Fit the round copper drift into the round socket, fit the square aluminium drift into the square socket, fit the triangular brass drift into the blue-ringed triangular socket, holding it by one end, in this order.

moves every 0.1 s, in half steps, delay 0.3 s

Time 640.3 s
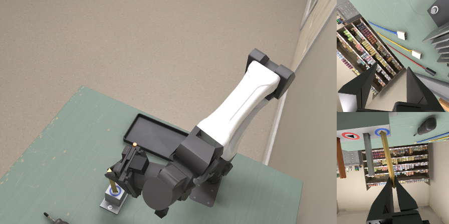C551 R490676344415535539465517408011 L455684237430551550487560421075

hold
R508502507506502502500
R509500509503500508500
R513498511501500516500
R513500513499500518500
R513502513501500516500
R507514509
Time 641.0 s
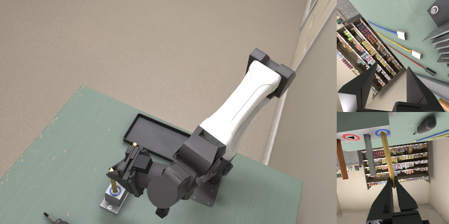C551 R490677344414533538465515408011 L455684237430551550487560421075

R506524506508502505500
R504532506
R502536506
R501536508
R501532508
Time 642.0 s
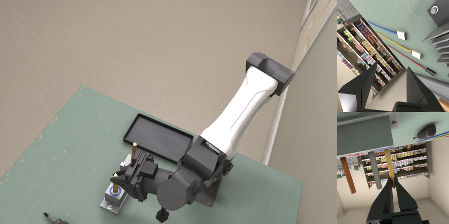C551 R492685344412529537465511407011 L455684237430551550487560421075

hold
R502506504502500498511
R502504500500498498500
R502502498
hold
hold
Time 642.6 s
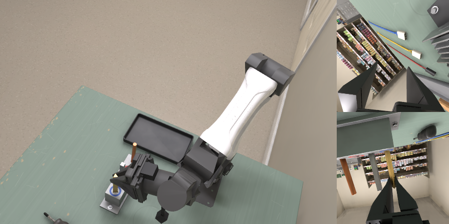C551 R492685344412528537464511407021 L455684237430551550487560421075

hold
hold
hold
R512484495500498504500
R523462492497498510500
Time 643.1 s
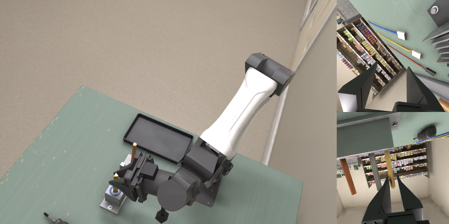C551 R492685344411528537465511407022 L455684237430551550487560421075

R527424492491498517500
R522382496482500527500
R512348499471506534500
R510334499463508537500
R508332499463508535500
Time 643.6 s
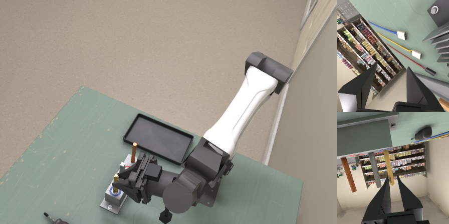C551 R494681342409526533468509406022 L455684237430551550487560421075

R508338501466508530500
R502344498470506522500
R498358496477504512500
R498412500496504494500
R501484508520502473500
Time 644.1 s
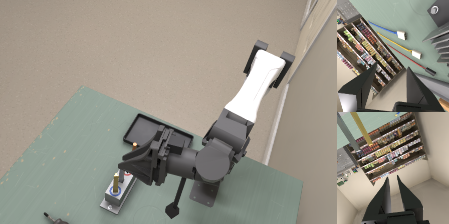C551 R495652340405514529468479407022 L455684237430551550487560421075

R507574515545502455500
R514640521562498444538
R516660523562498444500
R518650523552496452500
R515614519535498464500
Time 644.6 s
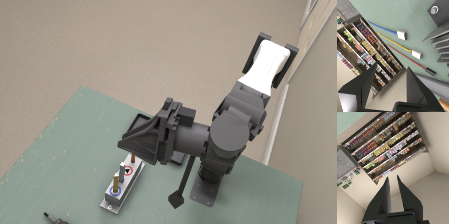C551 R494636340406514531466476409022 L455684237430551550487560421075

R511574511520498477500
R508542507
R506526504
hold
hold
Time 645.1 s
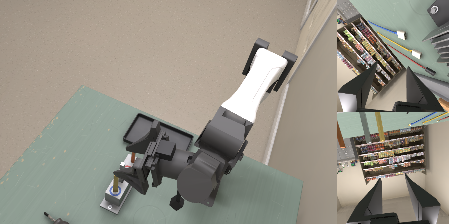C551 R496659343411527537466513407060 L455684237430551550487560421075

hold
R504518502500500494500
hold
hold
hold
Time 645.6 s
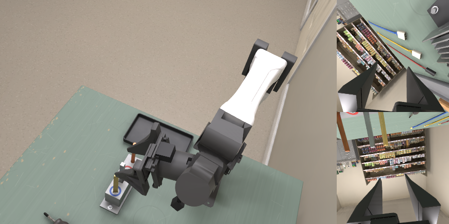C551 R496660343411527537466514407060 L455684237430551550487560421075

hold
hold
hold
hold
hold
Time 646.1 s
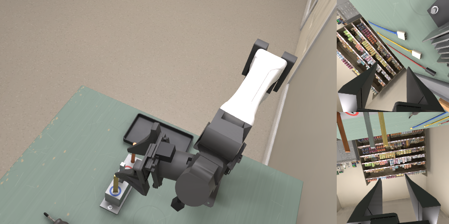C551 R497660343411528537466514407060 L455684237430551550487560421075

hold
hold
hold
hold
hold
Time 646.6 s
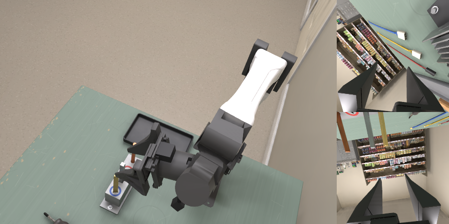C551 R497660343411528537466514407060 L455684237430551550487560421075

done
